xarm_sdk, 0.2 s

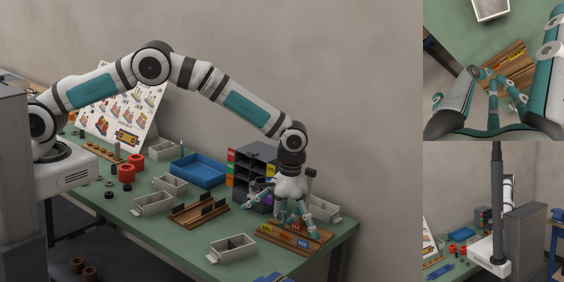R 461 -550 80, 0 0 -100, 100 8 0, 10, tips 0 -13 146, 113 -37 129, 8 10 146, -8 11 146, -113 -36 129. Base. Camera -656 -1261 852, 69 61 -38, 68 -73 4
arm.set_servo_cartesian([461.3, -550.5, 80.3, -179.9, 0.2, 94.6])
arm.set_gripper_position(53)
arm.move_thumb(0.0, -12.8, 146.4)
arm.move_index(112.8, -37.0, 129.1)
arm.move_middle(8.0, 9.9, 146.4)
arm.move_ring(-8.0, 10.5, 146.4)
arm.move_little(-112.7, -36.5, 129.2)
base.move(0.0, 0.0, 0.0)

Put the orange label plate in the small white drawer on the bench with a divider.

arm.set_servo_cartesian([463.5, -550.7, 71.6, -179.9, 0.2, 94.5])
arm.set_gripper_position(74)
arm.move_thumb(0.0, -14.8, 146.4)
arm.move_index(112.8, -37.1, 129.3)
arm.move_middle(9.0, 11.9, 146.4)
arm.move_ring(-9.0, 12.5, 146.4)
arm.move_little(-112.8, -36.4, 129.1)
